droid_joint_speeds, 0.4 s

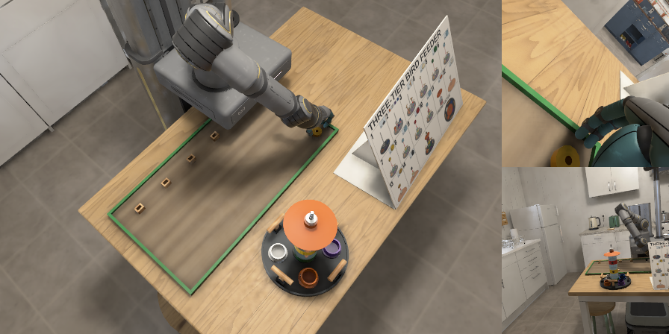R joints 50 48 45 133 23 13 -117, 341 90 41, 0 0 -100, 19 98 0, 39, tips 13 13 105, 20 65 106, 5 65 106. Torso joints 558. Base. Camera 652 -477 1001, -35 32 -88, 76 64 -7

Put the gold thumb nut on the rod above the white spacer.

[-0.02, 0.09, -0.04, -0.03, -0.03, -0.05, -0.02, 0.52, 0.000, 0.000, 0.000, 0.000, 0.000, 0.000, 0.000, 0.000, 0.000, 0.000, 0.000, 0.000, 0.000]
